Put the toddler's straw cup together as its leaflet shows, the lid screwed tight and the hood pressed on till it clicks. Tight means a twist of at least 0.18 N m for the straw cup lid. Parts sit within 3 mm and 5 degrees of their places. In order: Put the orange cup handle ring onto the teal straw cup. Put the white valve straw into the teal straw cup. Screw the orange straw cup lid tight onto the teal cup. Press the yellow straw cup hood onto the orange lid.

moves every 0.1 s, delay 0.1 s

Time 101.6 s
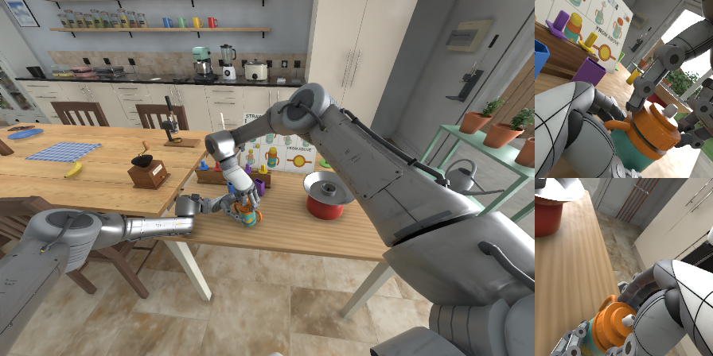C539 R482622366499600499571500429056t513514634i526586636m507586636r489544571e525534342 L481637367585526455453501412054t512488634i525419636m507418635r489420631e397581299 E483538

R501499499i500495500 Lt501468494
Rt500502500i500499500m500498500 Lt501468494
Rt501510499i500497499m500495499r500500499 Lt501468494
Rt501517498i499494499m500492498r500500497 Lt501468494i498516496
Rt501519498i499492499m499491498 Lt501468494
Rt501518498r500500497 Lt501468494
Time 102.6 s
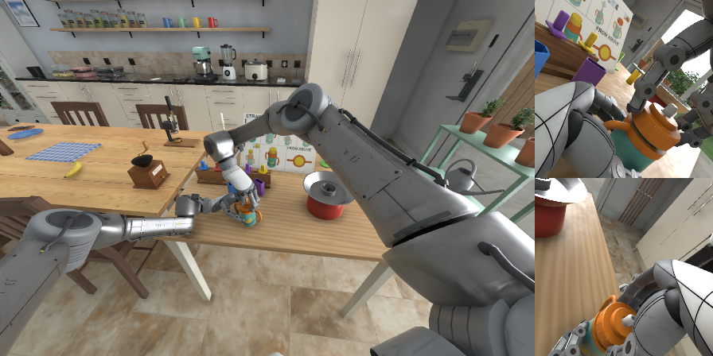C539 R482622366500600500567500425053t513515634i526583635m507584636r489544565e526535343 L481637367585526455453501412054t512488634i525419635m507418635r489420631e397581299 E483538

R501500499501536500500t501519497r500501497 Lt501468494r501504499
R501500499500543500500t501519497r500501497e525507507 Lt501468494
R501500498500548501500t501519497 Lt501468494
R501500498500550501500t501519498r500501498 Lt501468495
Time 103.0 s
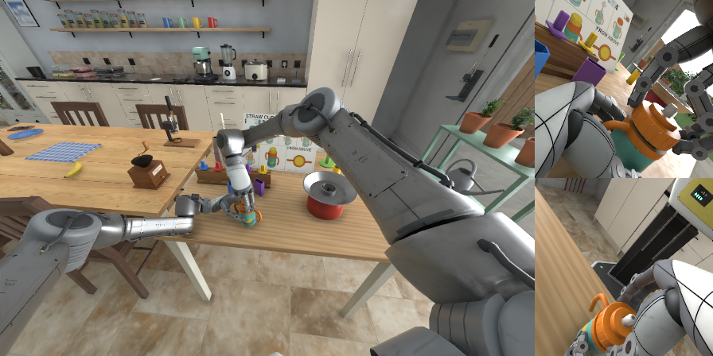C539 R481622365501600501516500401052t513515634i526583635m507584636r489545561e538536346 L481637367585526455453501412054t512488634i525419635m507418635r490420631e397581299 E483538

R501500498500550501500t501519498r500501499 Lt501468495
R501500499500550501500t501519498 Lt501468494
R500500499500550502500t501519497e544489498 Lt501468494
R500500499500550502500t501519497 Lt501468494
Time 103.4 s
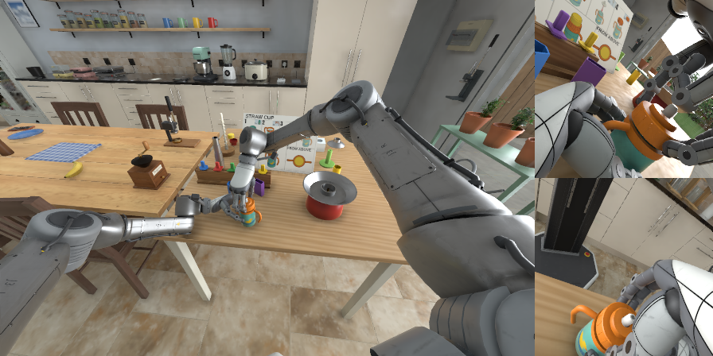C539 R481622365501600501443501418053t513515634i526583635m507584636r489546560e557531346 L480637367585526454453501412054t512489634i525419635m507418635r490420631e397581299 E483538

R500500498500549501500t501519497 Lt501468495
R500500499501549501500t501519497 Lt501468495
R500500499501550501500t501519497 Lt501468494
R500500499501550501500t501519497 Lt501468494r500503500
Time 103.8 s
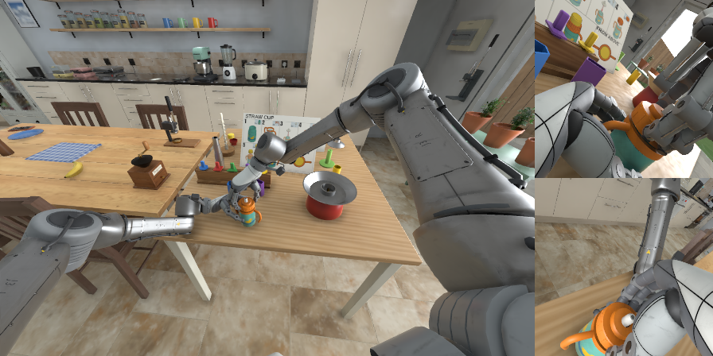C539 R481622365502600500402502479052t513515634i526583635m507584636r489546560e570522342 L480637367585526454453501412054t512489634i525419635m507418635r490420631e397581299 E483538

R499500499501549501500t501519498 Lt501468494
R499499499501549501500t501519497 Lt501468494
R498499499501549501500t501519498e469475493 Lt501468495r500504499
R499499500502550500500t501519497e472489498 Lt501468495
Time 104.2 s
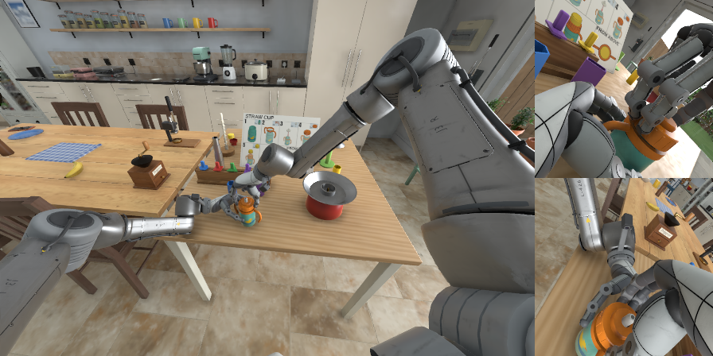C539 R481622365500600499414501552053t513515634i526583636m507584636r489546560e562510339 L480637367585526454453501412054t512488634i525419635m507418635r490420631e397581300 E483538

R500499500502550499500t501519497e480507505 Lt501468494
R501500499502550498500t501519497e486523511 Lt501468494
R502500499501549498500t501519498e480526511 Lt501468494
R501500498501547499500t501519498i499493499 Lt501468494
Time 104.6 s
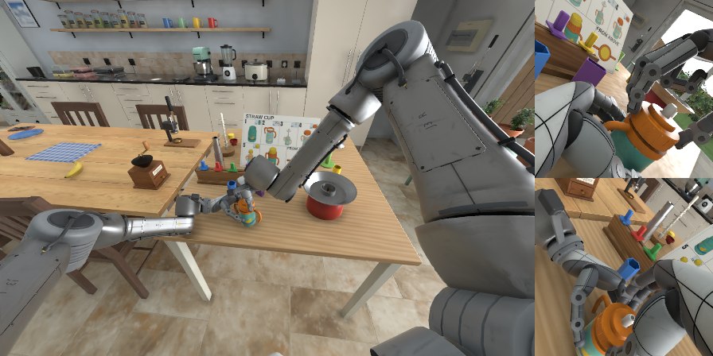C539 R481622366500600499474501597053t513514634i526583636m507584636r489546560e555515342 L480637367585526454453501412054t512488634i525419635m507418635r490420631e397581300 E483538

R500500498501543499500t501520497e458505500 Lt501468494i499516497
R500499498501534498500t501520497 Lt501468494
R500499498501523498500t501520497 Lt501468494
R500500499501512499500t501519497 Lt501468494m499511497
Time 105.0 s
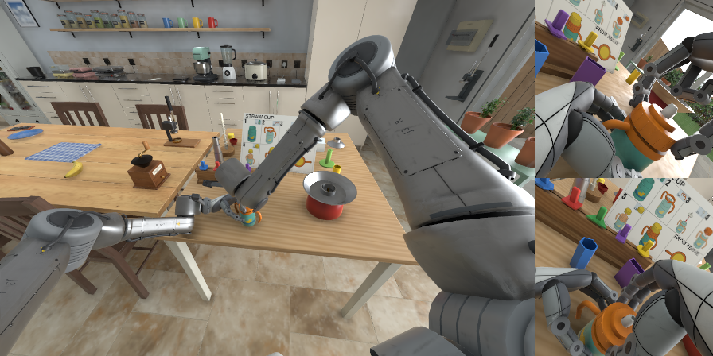C539 R481622366500600499531501595052t513515634i526583636m508584636r489546560e543516341 L481637367585526454452501412054t512488634i525419636m507418635r490419631e398581300 E483538

Rt501519497 Lt501469494
R501499499500502499500t501518498 Lt501469494
Rt501518498 Lt501469494
Rt501518497m499489497 Lt501469495m500511497
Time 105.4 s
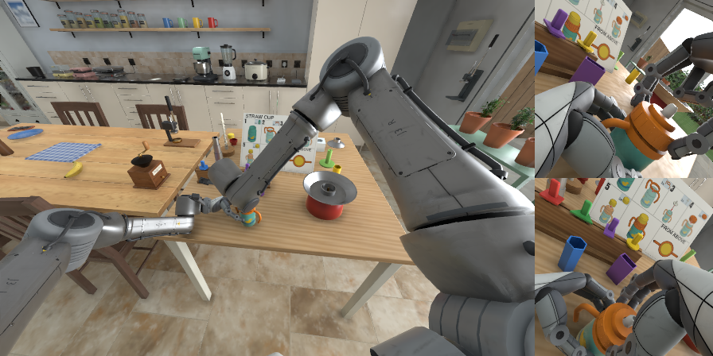C539 R481622366500600499537500593052t513515634i526582636m508584636r489546560e541516341 L481637367585526454452501412053t512488634i525419636m506418635r490419631e397581300 E483538

Rt501518497 Lt501469495
R501500499500504500500t501518497 Lt501469495
R501499499500509500500t501518498 Lt502469495
R501499499500511500500t501519498 Lt502469495
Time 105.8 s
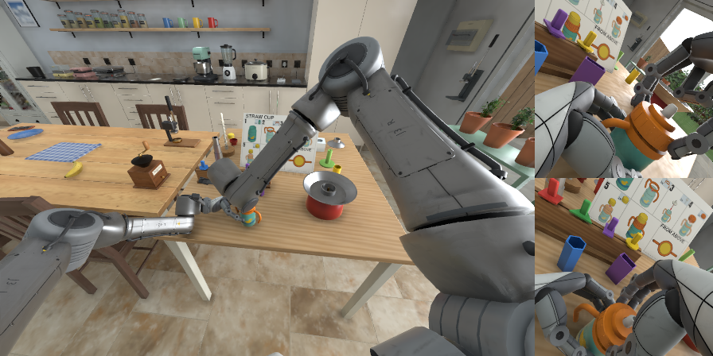C539 R481622366500600499540500592052t513515634i526582635m508584636r489546560e540517341 L481637367585526454452501412054t512488634i525419636m507418635r490419631e397581300 E483538

R501500499500511500500t502518497 Lt502469495
R501500499501508500500t502519497 Lt502469495
Rt502519497 Lt502469495i498517496
Rt502518497 Lt502469495
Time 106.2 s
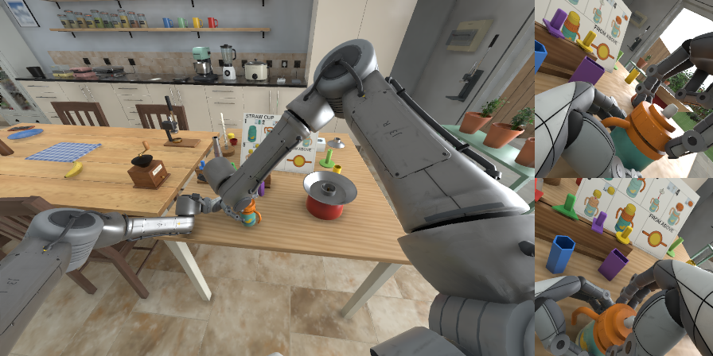C539 R481622366500600500550500587051t513516634i527582635m508585636r489546560e539517341 L481637367585526453452501413053t512488634i525419636m507418635r490419631e398581300 E483538

Rt502518497 Lt502469495
R501500499500503500500t502518497 Lt502469495
R501499499500506500500t502518497 Lt502469495
R501499499500509499500 Lt502469495
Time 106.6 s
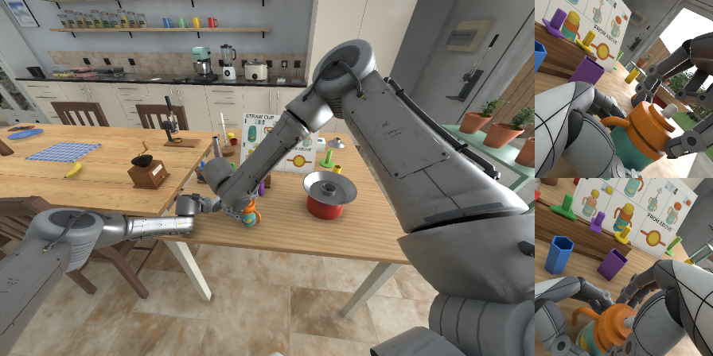C539 R481622366500600500552500585051t513516634i527582635m508585636r489546560e538518341 L481637367585526453451501413053t512487634i525419636m507418635r490419631e398581300 E483538

R501500499500511499500 Lt502469495
R501500498500512500500e490502499 Lt502470495
R502500498500509500500 Lt502470495
Lt502470495
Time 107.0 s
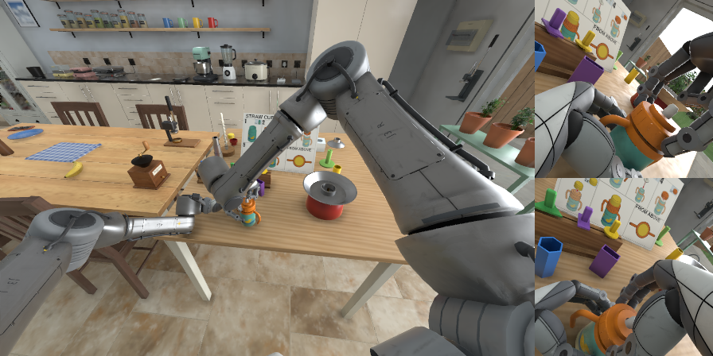C539 R481622366500600500563500578051t513516634i527581635m509585636r489546560e535518341 L481637367584526453451501413053t512487634i525419636m507418635r490419631e398581300 E483538

Lt502470495
Lt502470495
Rt502516498i498495499m498490498 Lt502474496i498515497m499510497r499504499
Rt501507500i499498500m499496500 Lt500489499i499506499m500504499r500502500
Rt500499500i500501500m500501500 L497500501t500501500i500499500m500499500r501500500
Lr500499500
R501500499i500501500 Lm500499500r500499500
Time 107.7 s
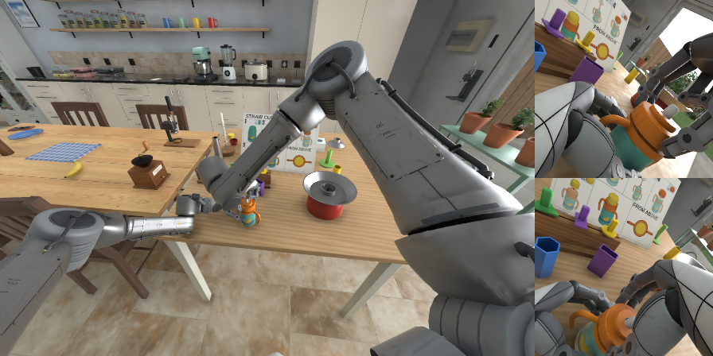C539 R481622366501600500564500577054t513514634i527583635m509586636r489546560e535518341 L481637367585526454452501412056t512489634i525417636m507417635r490418631e397581300 E483538

Rt500499500i500501500m500501500 Lt500500499i500499500m500499500r500499500
Rt500498500i500502500m500502500 Lt500501500i500498500m500498500r500498500
R501493499t499495500i499507500m500506500r500499502 L498497500t499505500i500493500m500493500r500493500
R501485499t499494500i499511500m499506500r500499506 L494494502t499506500i500489500m500490500r499489500
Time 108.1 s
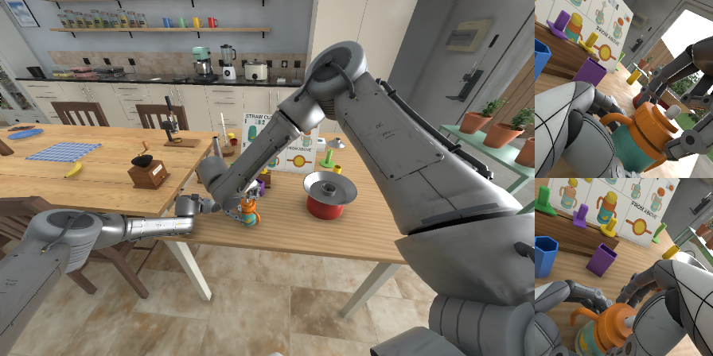C539 R481622366501600500564500577058t512512634i527585635m509588636r489546560e535517340 L480637367585525454453501412059t512490634i525415636m507415636r490416631e397581299 E483538

R502475503t499497500i499507500r500499506 L488491505t499504500r499491500
R504468509500499501500t500503500i499498500m498498500r500498509 L483488508t500501500r499495500
R509468519501499502500t500503500i499499500m499499500 L481484509t500498500
R514471529502498503500t500508500i500497500m499496499r500499503 L480480509
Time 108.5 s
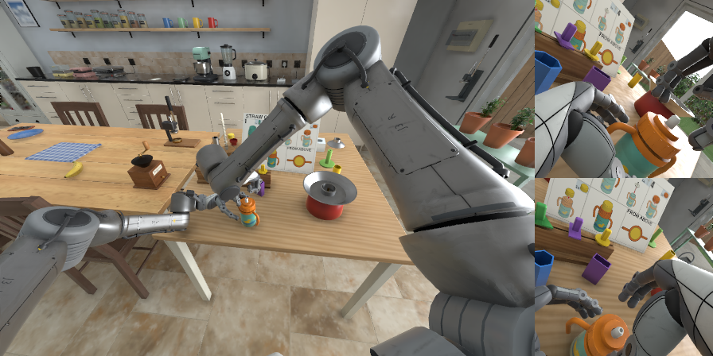C539 R482611369499600500564500577065t512510634i526591635m507592636r489544569e542511339 L474633371585526455453501412073t511495634i525405636m507406635r489405631e396578300 E483538

R517475536503497504500t500502500i500498500m500498500r500500501e527492499 L483473506
R520478540503497505500t500504500m500498500e527495499 L486466502
R520478542504498505500t500499500 L490459497
R520478542504498505500i500499500m500499500 L492454494
